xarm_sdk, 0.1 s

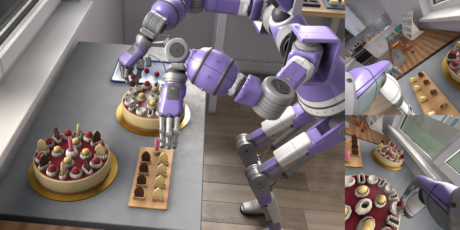R 644 58 908, 0 0 -100, 87 50 0, 7, tips 15 31 124, 15 61 126, 7 44 70, -10 41 62. L 561 442 983, -1 0 -100, -18 -98 0, 96, tips 15 12 123, 21 -106 124, 4 -106 125, -13 -107 122. Base. Camera 678 1414 1756, -11 -80 -59, -99 10 4
right.set_servo_cartesian([644.3, 58.0, 907.6, -179.8, 0.0, 120.0])
right.set_gripper_position(60)
right.move_thumb(15.2, 30.8, 124.5)
right.move_index(15.3, 61.3, 125.8)
right.move_middle(6.6, 43.8, 69.9)
right.move_ring(-10.2, 40.7, 61.9)
left.set_servo_cartesian([560.7, 442.4, 982.9, 180.0, 0.3, -10.6])
left.set_gripper_position(850)
left.move_thumb(15.1, 12.0, 123.1)
left.move_index(21.1, -105.7, 124.2)
left.move_middle(4.0, -106.2, 125.3)
left.move_ring(-12.5, -106.9, 121.5)
base.move(0.0, 0.0, 0.0)

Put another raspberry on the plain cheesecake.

right.set_servo_cartesian([645.3, 58.9, 907.1, -180.1, 0.0, 119.9])
right.set_gripper_position(0)
right.move_thumb(15.9, 34.6, 123.7)
right.move_index(16.3, 57.4, 124.9)
right.move_middle(6.6, 43.7, 70.3)
right.move_ring(-10.2, 40.7, 61.8)
left.set_servo_cartesian([560.6, 442.2, 983.0, 179.9, 0.3, -10.6])
